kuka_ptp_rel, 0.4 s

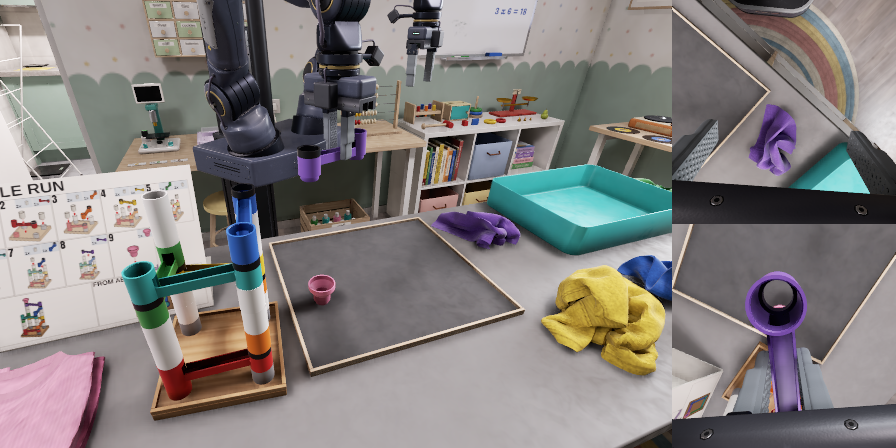R joints 7 26 -6 79 -18 73 87, 477 -359 1112, 0 0 -100, 100 -7 0, 20. L joints -27 25 -4 85 -17 80 28, 431 100 1178, 0 0 -100, 0 100 0, 110. Torso joints 590. Base. Camera 794 -842 1298, -48 72 -50, 83 56 1

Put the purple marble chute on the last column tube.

R: PTP_REL {A1 5.56, A2 -5.81, A3 -5.29, A4 0.42, A5 2.27, A6 1.53, A7 3.89}
R: GRIP(15.5)
